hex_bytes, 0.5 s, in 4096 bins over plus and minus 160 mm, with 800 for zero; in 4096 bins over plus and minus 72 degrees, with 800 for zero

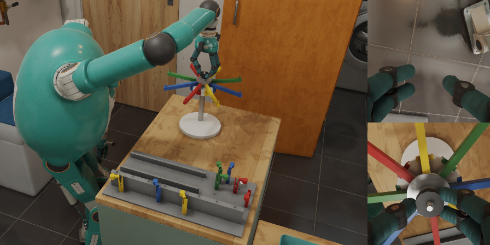R 108 677 1277, 1 100 0, 84 0 -55, 23, tips 0 -21 145, 12 19 147, -12 19 147. L -399 1457 1661, -6 100 -8, -17 -8 -98, 30, tips 0 24 146, 12 -23 147, -12 -23 147. Base. Camera 1829, 3 58 81, 100 -5 0

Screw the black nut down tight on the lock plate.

80580080380B7FDE71F08800800800800800800800800800800800800800800800C22800800800800800800800800800800800800
